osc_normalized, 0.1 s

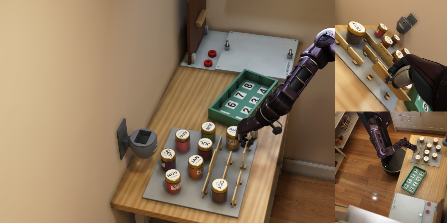R 450 -116 96, 0 0 -100, 94 35 0, 2, tips 13 32 104, 18 46 105, 3 45 105, -11 41 102, -23 41 92. Base. Camera 37 1151 1417, 37 -66 -66, -89 -45 -4

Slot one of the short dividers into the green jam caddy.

[-0.004, 0.003, 0.135, 0.000, 0.000, 0.000, 1.00, 0.000, 0.000, 0.000, 0.000, 0.000, 0.000, 0.000, 0.000, 0.000, 0.000, 0.000, 0.000, 0.000, 0.000, 0.000, 0.000, 0.000, 0.000]
